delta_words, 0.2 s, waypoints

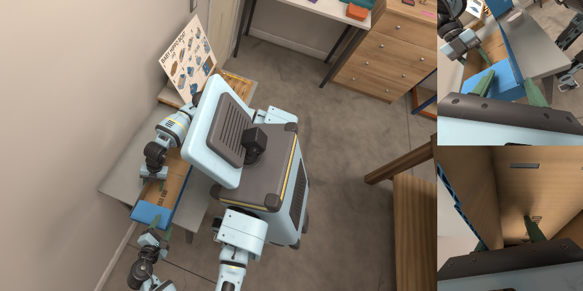R -183 1000 324, -11 90 -41, 99 9 -6, 58. L -111 952 158, 21 50 84, 62 59 -51, 64. Base. Camera 1881, 10 87 49, 99 -12 0

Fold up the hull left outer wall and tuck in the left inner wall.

R down 14 away 1 ccw 1 tipleft 1 close 1 L left 6 down 3 near 11 tipnear 7 cw 8 tipleft 2 open 12 B500500500
